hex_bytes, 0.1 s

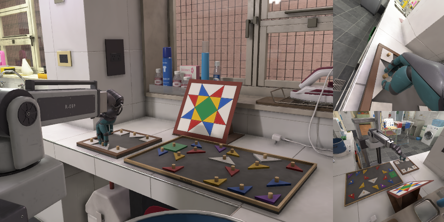R -286 408 1254, 2 100 -1, -53 2 85, 21, tips 15 30 122, 24 67 123, 6 65 123, -9 31 78, -18 32 69. Base. Camera 1307, -1 21 98, 100 3 0

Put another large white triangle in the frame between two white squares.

7FF8007D3800800800C3E80080080080080080080080C7FD800800800800800800800800800
